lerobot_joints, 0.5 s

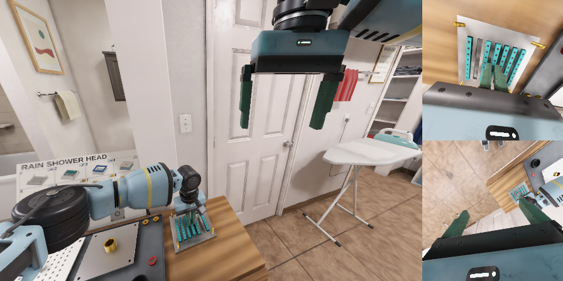R joints 155 21 -87 76 -52 115 -115, 419 -107 487, 0 0 -100, 0 100 0, 110. L joints 108 16 -98 68 90 -80 77, 585 97 37, 0 0 -100, -42 91 0, 8. Torso joints 450. Base. Camera 181 3 543, 93 3 -36, 3 -100 0
{"right_j1.pos": 154.6, "right_j2.pos": 20.8, "right_j3.pos": -87.2, "right_j4.pos": 76.1, "right_j5.pos": -52.3, "right_j6.pos": 115.0, "right_j7.pos": -115.0, "right_grip.pos": 100, "left_j1.pos": 107.6, "left_j2.pos": 16.2, "left_j3.pos": -98.4, "left_j4.pos": 68.1, "left_j5.pos": 90.0, "left_j6.pos": -80.0, "left_j7.pos": 77.0, "left_grip.pos": 7, "t1.pos": 449.6, "forward.pos": 0.0, "left.pos": 0.0, "turn_left.pos": 0.0}

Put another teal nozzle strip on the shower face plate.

{"right_j1.pos": 154.7, "right_j2.pos": 20.8, "right_j3.pos": -87.2, "right_j4.pos": 76.1, "right_j5.pos": -52.2, "right_j6.pos": 115.0, "right_j7.pos": -114.9, "right_grip.pos": 100, "left_j1.pos": 107.0, "left_j2.pos": 16.1, "left_j3.pos": -98.5, "left_j4.pos": 67.8, "left_j5.pos": 89.6, "left_j6.pos": -79.6, "left_j7.pos": 76.9, "left_grip.pos": 0, "t1.pos": 449.8, "forward.pos": 0.0, "left.pos": 0.0, "turn_left.pos": 0.0}
